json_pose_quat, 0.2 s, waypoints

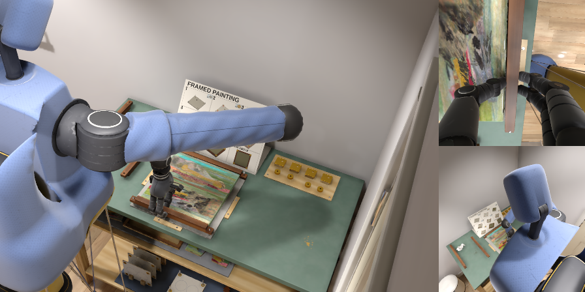R 376 -219 59, -3 -4 -100, -100 1 3, 18, tips 0 -20 176, 15 20 177, -15 20 177. Base. Camera -646 -861 1571, 66 28 -70, 43 -90 5
{"arm": {"position": [0.376, -0.219, 0.059], "rotation": [0.026, 0.704, -0.709, 0.004], "gripper": 0.018, "thumb": [0.000, -0.020, 0.176], "index": [0.015, 0.020, 0.177], "middle": [-0.015, 0.020, 0.177]}, "base": [0.000, 0.000, 0.000]}

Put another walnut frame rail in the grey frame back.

{"arm": {"rotation": [0.026, 0.704, -0.709, 0.006], "gripper": 0.003, "thumb": [0.000, -0.005, 0.170], "index": [0.015, 0.005, 0.171], "middle": [-0.015, 0.007, 0.173]}}
